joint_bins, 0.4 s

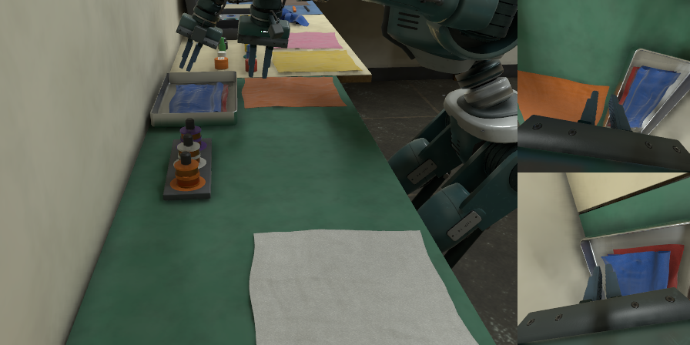R joints 79 44 -79 84 -113 73 -49, 617 -248 69, 43 3 -90, -90 0 -43, 8. L joints 104 11 -102 97 -83 69 -6, 433 -56 101, 13 -17 -98, 99 1 13, 21. Torso joints 268. Base. Camera 478 1162 449, -3 -89 -45, -100 4 -1

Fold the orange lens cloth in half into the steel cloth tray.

133 161 132 162 169 152 124 40 126 123 128 130 128 127 135 52 128 128 128 128
